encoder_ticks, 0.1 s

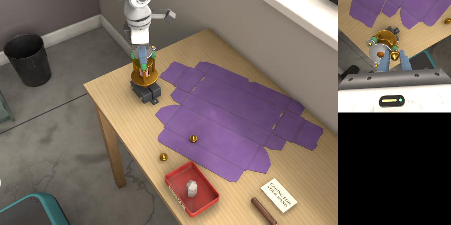R joints 3 39 81 -1 59 29, 682 -31 203, 1 -1 -100, -53 -85 0, 23. Torso joints 482. Camera 292 -730 926, 36 51 -78, 82 -58 -1
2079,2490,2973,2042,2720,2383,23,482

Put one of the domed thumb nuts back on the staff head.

2083,2490,2974,2051,2722,2717,17,482
